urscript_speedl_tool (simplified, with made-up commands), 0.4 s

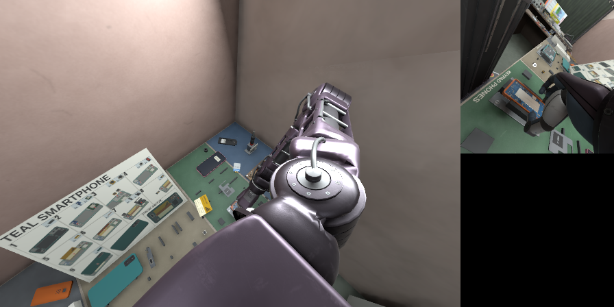R 65 657 159, -5 100 -4, -72 -6 -70, 26, tips 13 13 91, 13 66 92, 6 36 62, -9 33 55, -18 32 49. Base. Camera 708, 0 84 55, 100 0 0

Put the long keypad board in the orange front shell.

speedl(in_tool([-0.012, -0.107, -0.019, -0.05, 0.00, 0.00]), a=5)
rq_move(172)
set_thumb([0.000, 0.000, 0.000])
set_index([0.000, 0.000, 0.000])
set_middle([0.000, 0.000, 0.000])
set_ring([0.000, 0.000, 0.000])
set_little([0.000, 0.000, 0.000])
set_base([0.000, 0.000, 0.000])
